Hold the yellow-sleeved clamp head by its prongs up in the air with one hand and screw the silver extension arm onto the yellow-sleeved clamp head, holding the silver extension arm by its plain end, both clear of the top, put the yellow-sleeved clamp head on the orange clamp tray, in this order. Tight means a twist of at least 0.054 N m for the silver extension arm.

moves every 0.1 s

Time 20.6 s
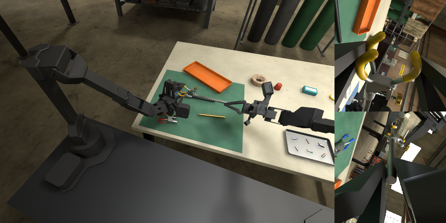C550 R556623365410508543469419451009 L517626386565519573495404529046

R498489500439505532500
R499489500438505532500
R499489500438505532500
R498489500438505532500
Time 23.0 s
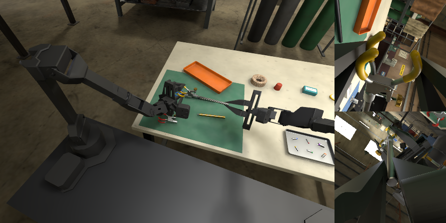C550 R556624365410509544478577440008 L517626386565519573495404529046

hold
hold
R497487501502500502517
hold
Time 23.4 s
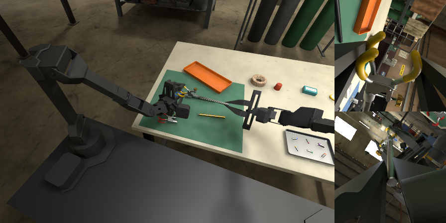C550 R556624365410509544478577439010 L517626386565519573496404529046

hold
hold
R497487500504499501500
R497488500517498495500
R497488501534497487500
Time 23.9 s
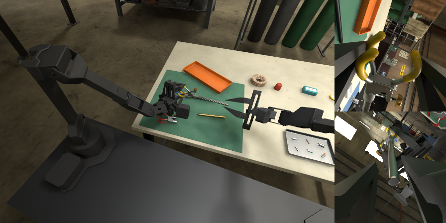C550 R556624365411509544478577440025 L517626386565519573496404529046

R497488501550495479500
R497488501559495474500
R497489501563495472500
R497489500565495470500
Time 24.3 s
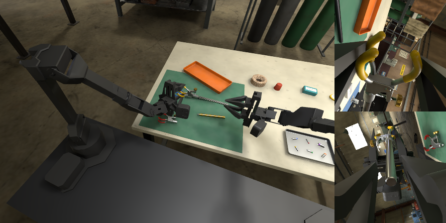C550 R556623365410508544508600497025 L517626386565519573496404529046

R497489500566494470500
R497489500566494470500
R497489499566494470500
R497488500566494470500
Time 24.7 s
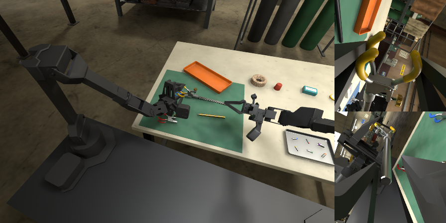C550 R556624365411509544538566564025 L517626385565519573496404529046

R497488500566494471500
R497488500566494471500
R497488500566494471500
R497488500566494471500
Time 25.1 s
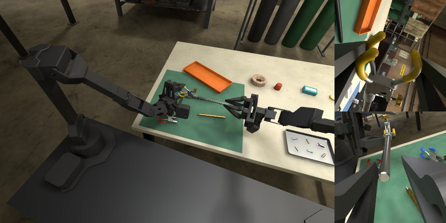C550 R556623365410508544544500590025 L517626385565519573496404529046

R497489501566494470500
R497489501566494470500
R498489501566494470500
R498488501566495470500
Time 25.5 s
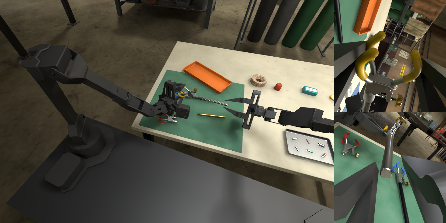C550 R556623365410509543524427564025 L517626385565519573496404529046

R498488501566495470500
R497488501566495471500
R497488500566494471500
R497488500566494470500
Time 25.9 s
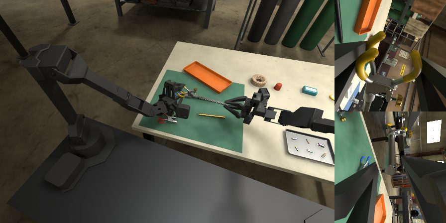C550 R556623365411509544484402487025 L517626385565519573496404529046

R497488500566494470500
R497488500566494470500
R497488500566494470500
R497488500566494470500
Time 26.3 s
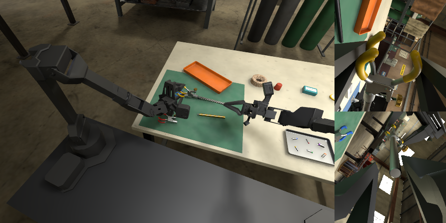C550 R556623365411509544459447426025 L517626385565519573496404529046

R497488500566494470500
R497488500565494471500
R498488500561494473500
R498488500554495476500
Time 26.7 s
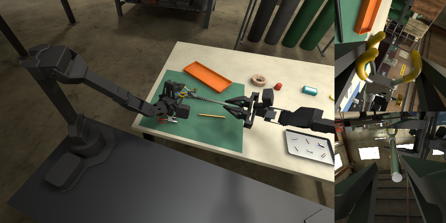C550 R556623365410509544458515411025 L517626385565519573496404529046

R498488500538497484500
hold
hold
hold
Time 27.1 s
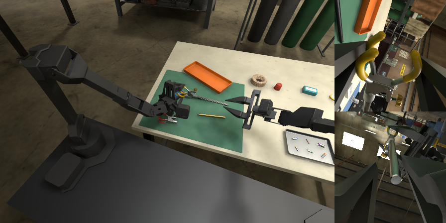C550 R556623365410509544468555423025 L517626385565519573496404529046

R497488498503499501475
R496488497
hold
R496487497500500503500
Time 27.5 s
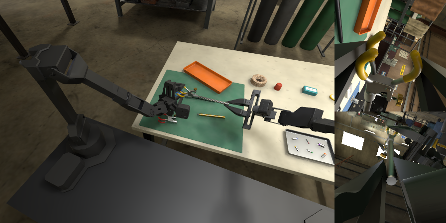C550 R556624365410509544468555423009 L517626385565519573496404529046

R496487497488501509500
R496487497471502517500
R496487497455503525500
R496487497446504529500
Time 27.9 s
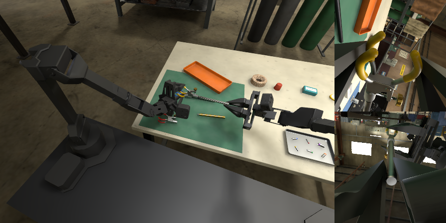C550 R556624365411509544460526412008 L517626385565519573496404529046

R496487497442505531500
R496486498440505532500
R497486498439505533500
R497486499439505533500
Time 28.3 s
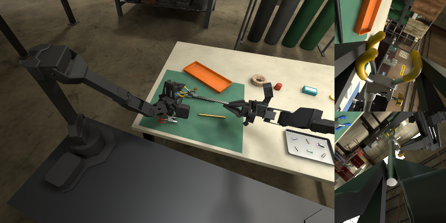C550 R556624365410509544458449425008 L516626386565519573496404529046

R498486499439505533500
R498486500439505533500
R498486500439505533500
R498487500439505532500
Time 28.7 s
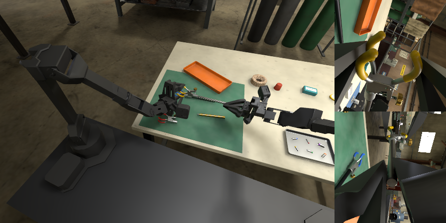C550 R555624364410509543479405476008 L516626386565519573496404529046

R499487501439506532500
R499487501439506532500
R499487501439506532500
R498487500439505532500
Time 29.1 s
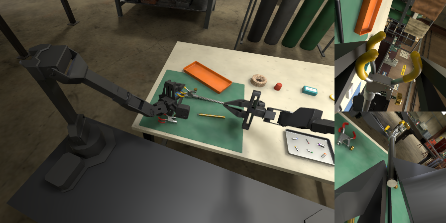C550 R556624365410508544519419556008 L516626386565520573497404529046

R498487500439505532500
R498487500439505532500
R498487499439505532500
R497487499439505532500
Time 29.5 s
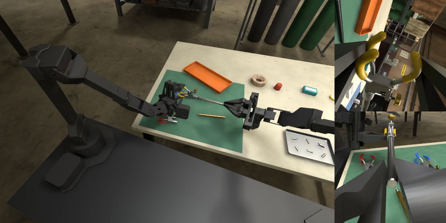C550 R556624365410509544543489590008 L517626385565520573497404529046

R497487499440505532500
R498487499440505532500 L503491498
R497487499440505532500
R497487499439505533500
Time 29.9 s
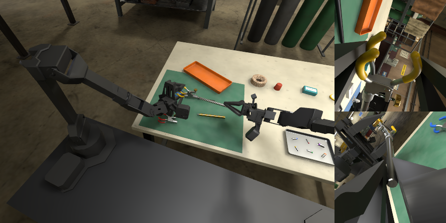C550 R556624365410509544541557572007 L517626385565520573497404529046

R497487499439505533500
R498487499439505533500
R498487499439505533500
R498487499439505532500
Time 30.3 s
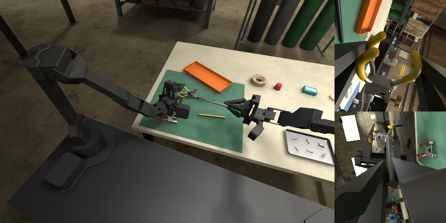C550 R556624365411509544509600500007 L516626385565519573496404529046

R498487499444504530500
R498486499451504527500
R498486500468503519500
hold
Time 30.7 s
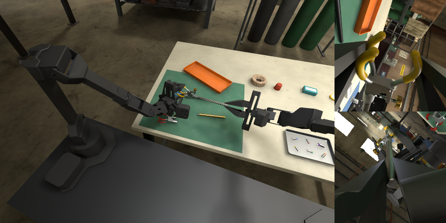C550 R555624364410509543482583447007 L516626385565519573496404529046

hold
hold
R498486500501500503518
hold
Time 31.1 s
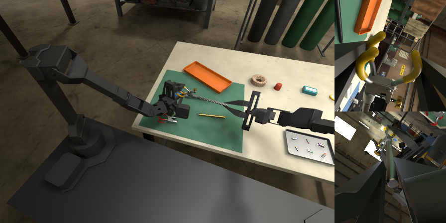C550 R555624365410509543478576439024 L516626386565519573496404529046

R498486500502500502500
hold
R498486500511499498500
R498486500525498491500
R498486500542496482500
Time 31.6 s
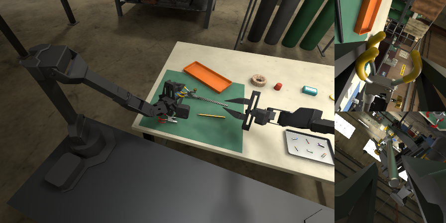C550 R555624365410509544480579442025 L516626385565519573496404529046

R498486500555495476500
R498486500562495473500
R498485500566494471500
R498485500566494471500
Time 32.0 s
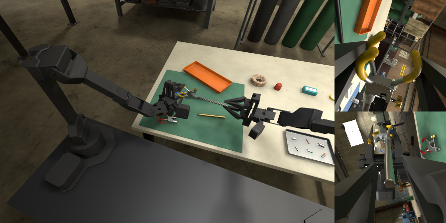C550 R555624365410509544513599506025 L516626385565519573496404529046

R498486500566494471500
R498485500567494471500
R498485500567494471500
R498486500567494471500
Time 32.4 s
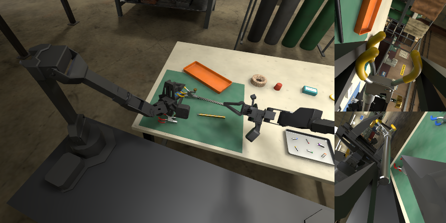C550 R555624364410509543540559570025 L516626385565519573496404529046

R498486501566495471500
R498486501566495471500
R498486501566495471500
R498487500567494470500
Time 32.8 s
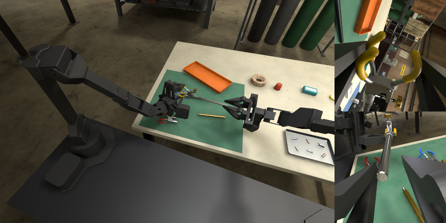C550 R555624365410509544541481589025 L516626385565519573496404529046

R498487500567494470500
R498487500567494470500
R498487500566494470500
R499487500566494470500
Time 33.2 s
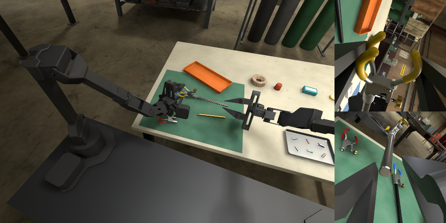C550 R555624364410509543516415550025 L516626385565519573496404529046

R498487501566494470500
R498486501567494471500
R499486501567495471500
R498486501567494471500
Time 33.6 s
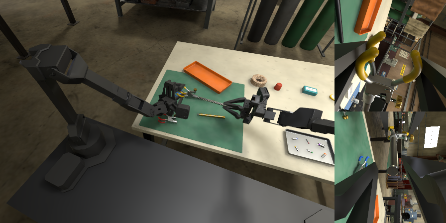C550 R555624364410509543480404479025 L516626385565519573496404529046

R498486501566495471500
R498486500566494471500
R498486500566494471500
R498486500567494470500
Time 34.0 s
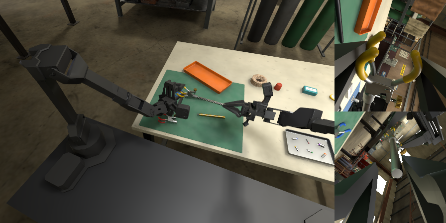C550 R555624364410509543459446426025 L516626385565519573496404529046

R498486500567494470500
R498486500564495472500
R498486500559495474500
R498487500546496481500
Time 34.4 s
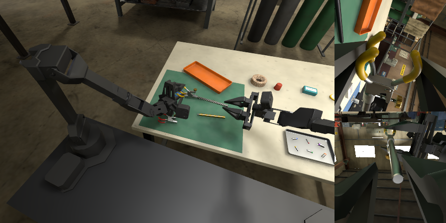C550 R555624364410509543461533414025 L517626385565519573496404529046

R498487500528498489500
R498487500514499496500
hold
hold
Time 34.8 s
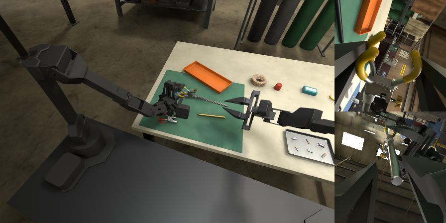C550 R555624365410509544468555423025 L517626385565519573496404529046

R497486499503500501475
R497485498
hold
R497483498501500503500
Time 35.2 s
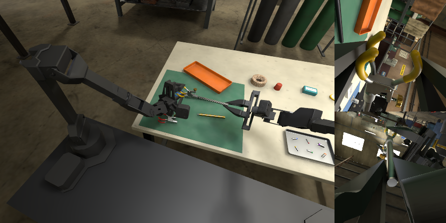C550 R555624365411509544468555423008 L516626385565519573496404529046

R496483498488501510500
R496483498472502517500
R496483498456503525500
R497483498447504530500
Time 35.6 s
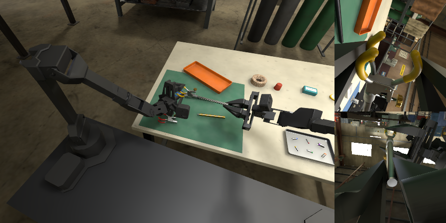C550 R555624364411509544460526412008 L516626386565519573496404529046

R497483499442505532500
R497483499440505533500
R498483500440505533500
R498483500440506533500
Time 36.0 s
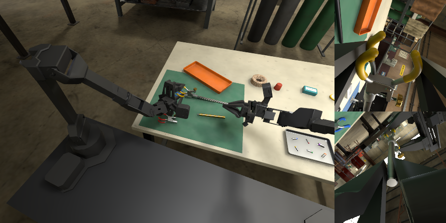C550 R555624364410509543458449425008 L516626386565519573496404529046

R499483500440506533500
R499483500439506533500
R499483500439506533500
R499483500439506533500
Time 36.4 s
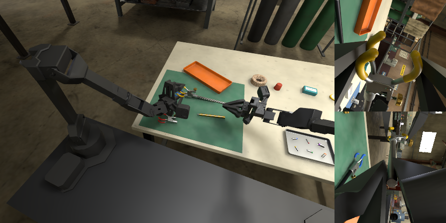C550 R555624364410509543479405477008 L516626386565519573496404529046

R499483500440506533500
R499484501439505533500
R499485500439505533500
R499485500439505532500
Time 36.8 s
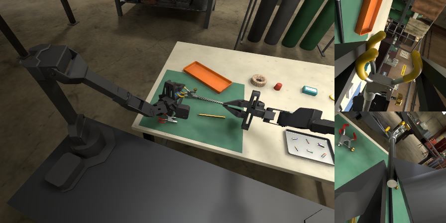C550 R555624364410508543520420556008 L516626385565520573497404529046

R499485501440505532500
R499485501440505532500
R499485501440505532500
R498485500439505532500
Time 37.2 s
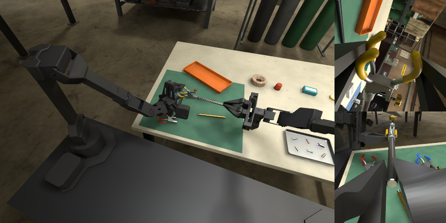C550 R555623364410508543542489590008 L516626385566520573497404529046

R498486500439505532500
R498486500440505532500
R498485500440505532500
R497485500440505532500
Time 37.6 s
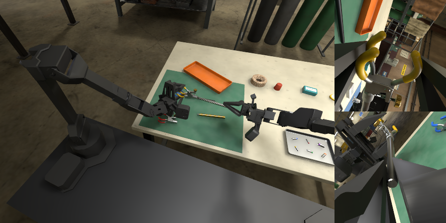C550 R555624364410509544540557572007 L517627385566520573497404529046

R498485500439505532500
R497485500440505532500
R497484500440505532500
R497484500441505532500
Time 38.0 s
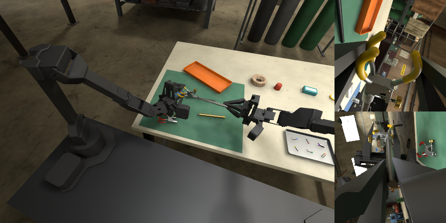C550 R555624364410509544510600499007 L517626385566520573496404529046

R497484500445505530500
R498484500452504527500
R498484501469503519500
hold
